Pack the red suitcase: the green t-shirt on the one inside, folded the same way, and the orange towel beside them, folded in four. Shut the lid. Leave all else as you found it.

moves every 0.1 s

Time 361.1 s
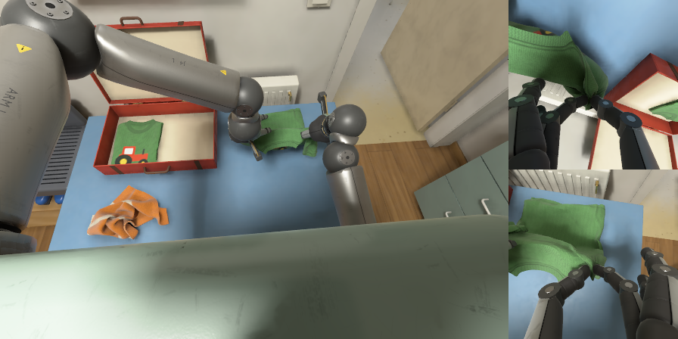C564 R553649353496586551596489526000t500488645i523577645m500506647r477578645e569633242 L497652354495586550408515465001t500504644i523422645m500486646r477417644e440547317 E495564

R501511482495500500500 L501511483495500500500e502505501
R502523466490500499500 L502522467490500499500e502511500
R503527460488500499500e509500479 L503524461488500499500
R503526461487500499500e505498481 L502522462488500499500
R502524462487500499500 L502521463488500499500
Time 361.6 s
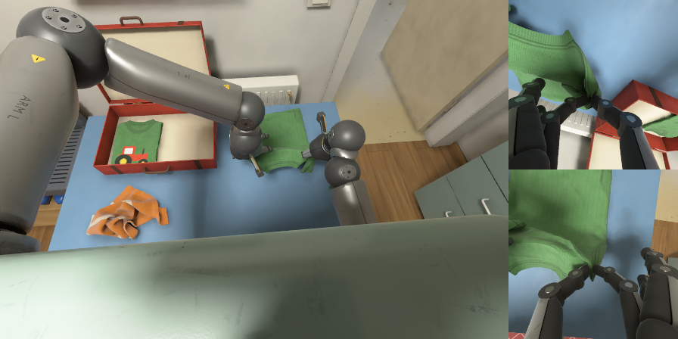C564 R554659338497593536596493528000t500488645i523577645m500506647r477578645e572633233 L498662340497593536408511463001t500504644i523422645m500486646r477417644e440552317 E495564

R502524462487500499500 L501521463487500499500
R502522463488500499500 L502519465487500499500
R503521463488500499500 L503518465488500499500
R503519467488500499500 L503515468488500499500
R502517472488500499500 L502513472488500499500
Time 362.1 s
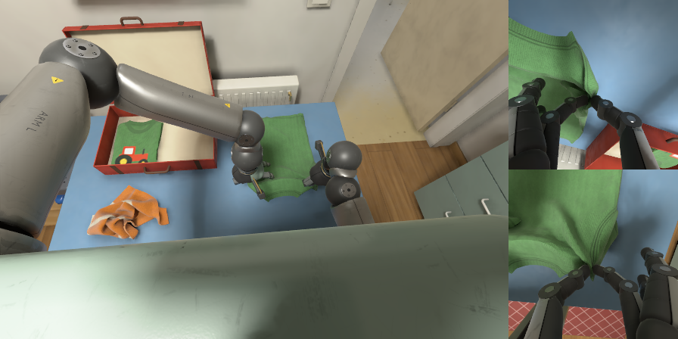C564 R556672318499599514596497529000t500488645i523577645m500506647r477578645e575631224 L500673320498599513408503461001t500504644i523422645m500486646r477417644e440562315 E495564

R501513477489500499500 L501511478490500499500e499507499
R500510481491500499500 L501508482491500499500
R501508484493500499500 L501505484493500499500
R501506485494500500500 L501504485494500499500
R501505486494500500500 L500504486494500499500
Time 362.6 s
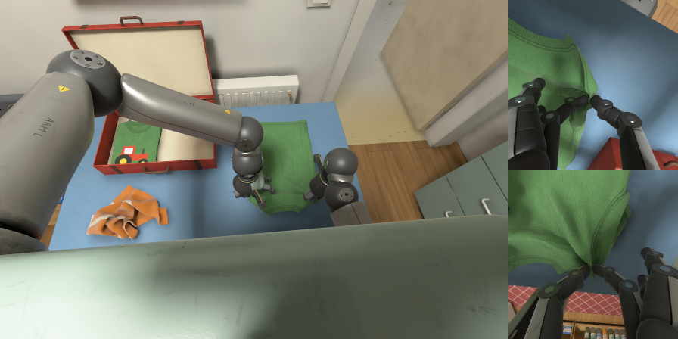C564 R557678308500600497596501529000t500488645i523577645m500506647r477578645e576631222 L501677310500600497408499461001t500504644i523422645m500486646r477417644e439565315 E495564

R500504489494500499500 L500503489494500499500
R500505491494500499500 L500503491494500499500
R500505493495500500500 L500504493495500500500
R500505496496500500500 L500505496496500500500
R500505498 L499505498
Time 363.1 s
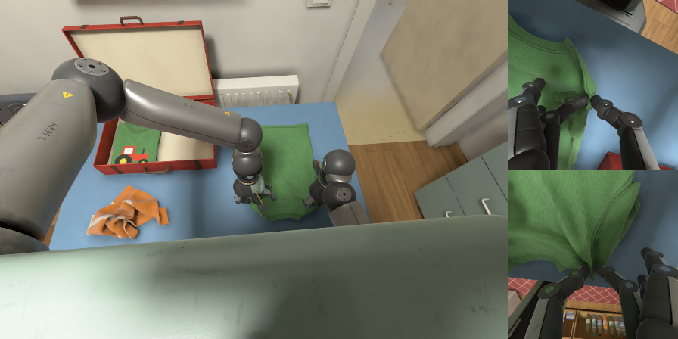C564 R557681303501599488596503529000t500488645i523577645m500506647r477578645e576631223 L501680306501599487408496461001t500504644i523422645m500486646r477417644e439568314 E495564

R499506500 L499505499
R499506500 L499506500
R499506501 L500507502501500500500
R500506501501500500500 L500507503
R500506502 L499507503501500500500
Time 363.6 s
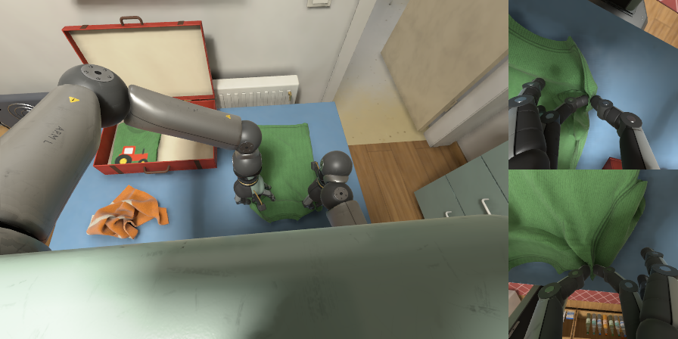C564 R557684304501599487596503529000t500488645i523577645m500506647r477578645e575631224 L501683307501599487408496462001t500504644i523422645m500486646r477417644e440570313 E495564

R499506503501500500500 L499507504
R498506504 L499507504501500500500
R499506504502500500500 L499507505502500500500
R499505505 L499507506
R499505504 L499506506
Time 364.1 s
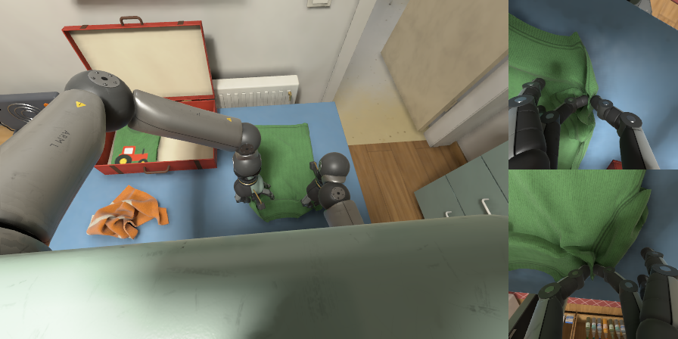C564 R557688307501599489596502529000t500488645i523577645m500506647r477578645e573632225 L501688310501599489408497461001t500504644i523422645m500486646r477417644e441573313 E495564

R500503503 L499504504
R500500501
hold
hold
R500500497501500500500 L500500497502500500500
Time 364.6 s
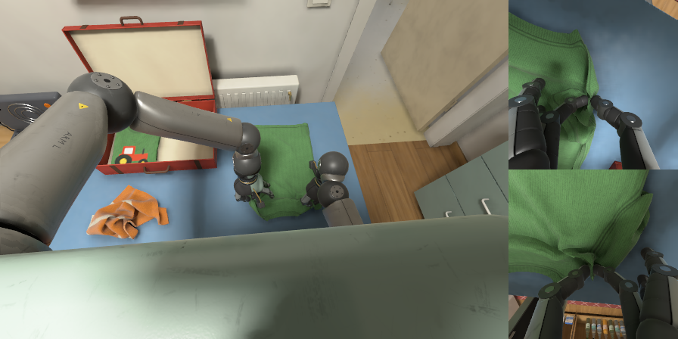C564 R557689308501599490596502529000t500488645i523577645m500506647r477578645e572632226 L501689311501599490408497461001t500504644i523422645m500486646r477417644e441573313 E495564

R500501495503500500500 L500500495503500500500
R500501493504500500500 L500501493503500500500
R500501493504500500500 L500501493503500500500
R500501493503500500500 L500502493503500501500
R500501494502500500500 L500501494503500501500e504499500
